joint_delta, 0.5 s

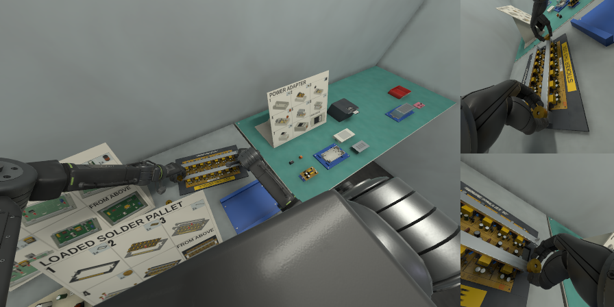R joints -4 15 -11 107 -9 -70 39, 462 -238 847, 0 0 -100, 93 -37 0, 22, tips 10 22 104, 21 56 105, 5 58 105, -8 35 48, -18 35 44. L joints 85 21 -140 85 22 -1 69, 494 61 847, 0 0 -100, -44 90 0, 19, tips 12 -22 105, 20 -53 105, 5 -55 105, -9 -36 47, -18 -35 43. Torso joints 841. Base. Camera 120 -29 1499, 52 -23 -83, -40 -92 0

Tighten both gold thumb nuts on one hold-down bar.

R509654456492772623270511t502494500i499506500m500504500r500499503l501498503 L503499498502501501500485t497487497i499504499m500507497r500500500l500500500 B500500500
